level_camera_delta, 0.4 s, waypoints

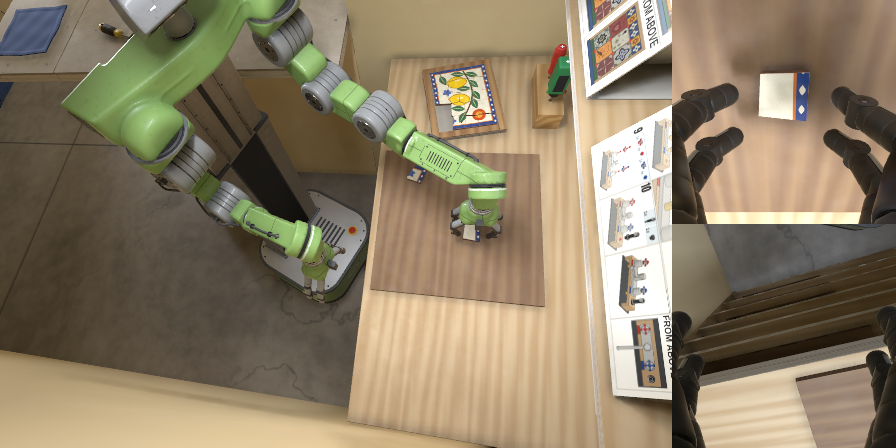R -225 1079 317, 0 100 0, 38 0 93, 126, tips 18 -74 147, 18 74 147, -18 74 147, -18 -74 147. L 181 1114 434, 0 100 0, 99 0 -17, 65, tips 18 41 147, 18 -40 146, -18 -40 146, -18 40 147. Base. Camera 2050, -17 91 39, 98 18 0

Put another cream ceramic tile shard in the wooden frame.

R500500500500500500500 L501506500500500500494t500495500i500505500m500505500r500495500 B500500500
